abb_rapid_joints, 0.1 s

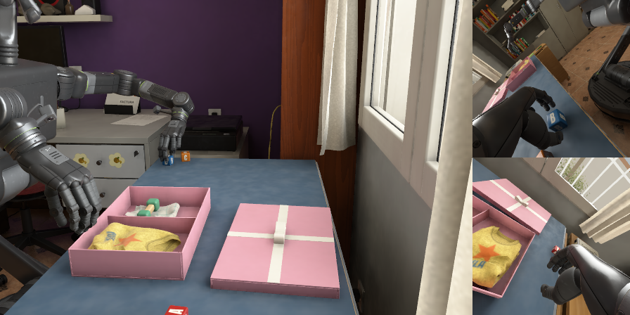R joints 129 77 -118 88 -90 54 -168, 546 -493 163, 0 1 -100, 100 0 0, 34, tips 15 23 124, 21 71 125, 4 71 126, -13 72 122, -28 74 109. L joints 79 77 -83 98 132 -68 -86, 407 313 43, -1 -17 -98, 3 98 -17, 50, tips 15 -14 125, 24 -79 126, 6 -80 125, -10 -40 66, -21 -39 60. Torso joints 184. Base. Camera 967 -1105 469, -20 94 -28, 98 21 -1
T_ROB_R: MoveAbsJ [128.9,77.0,-118.3,88.0,-90.4,54.5,-168.1], vmax, fine, tool0;
T_ROB_R: g_MoveTo 33.9;
T_ROB_R: Set_thumb [15.2,22.5,124.5];
T_ROB_R: Set_index [21.1,71.3,125.3];
T_ROB_R: Set_middle [4.2,71.5,125.6];
T_ROB_R: Set_ring [-12.7,72.2,122.1];
T_ROB_R: Set_little [-27.5,74.1,109.0];
T_ROB_L: MoveAbsJ [78.7,76.8,-83.2,97.5,132.0,-67.8,-86.1], vmax, fine, tool0;
T_ROB_L: g_MoveTo 50.0;
T_ROB_L: Set_thumb [14.7,-14.4,124.8];
T_ROB_L: Set_index [24.2,-79.3,125.6];
T_ROB_L: Set_middle [6.2,-79.6,125.4];
T_ROB_L: Set_ring [-9.7,-40.0,65.7];
T_ROB_L: Set_little [-21.4,-39.4,59.6];
Set_torso [184.3];
Set_base [0.0,0.0,0.0];

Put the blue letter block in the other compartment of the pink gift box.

T_ROB_R: Set_thumb [15.2,22.6,124.5];
T_ROB_R: Set_index [21.2,71.7,125.7];
T_ROB_R: Set_middle [4.2,71.0,125.7];
T_ROB_R: Set_ring [-12.6,72.3,122.0];
T_ROB_R: Set_little [-27.8,74.6,109.6];
T_ROB_L: MoveAbsJ [78.4,76.9,-83.3,97.5,132.0,-67.5,-86.5], vmax, fine, tool0;
T_ROB_L: g_MoveTo 50.1;
T_ROB_L: Set_thumb [14.7,-14.2,124.8];
T_ROB_L: Set_index [24.1,-79.4,125.6];
T_ROB_L: Set_ring [-9.7,-40.0,65.8];
T_ROB_L: Set_little [-21.3,-38.7,58.9];
Set_base [0.1,0.0,0.0];
